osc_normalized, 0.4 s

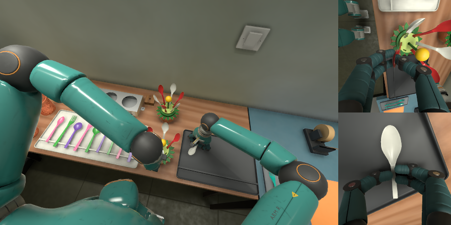R 470 -212 855, -1 0 -100, 49 87 0, 3, tips 0 -12 129, 12 8 130, -12 8 131. L 301 -48 1025, 19 -1 -98, 98 -1 19, 0, tips 0 4 145, 12 -7 146, -12 -5 146. Base. Camera 149 -108 1588, 54 10 -84, 25 -97 5

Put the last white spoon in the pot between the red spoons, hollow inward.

[-0.014, -0.004, 0.180, 0.021, 0.024, 0.013, 1.00, 0.000, 0.015, -0.001, 0.000, -0.013, -0.006, 0.000, -0.019, -0.005, 0.000, 0.000, 0.000, 0.000, 0.000, 0.000, 1.00, 0.000, 0.148, 0.078, 0.000, -0.125, 0.057, 0.000, -0.123, 0.058, 0.000, 0.000, 0.000]
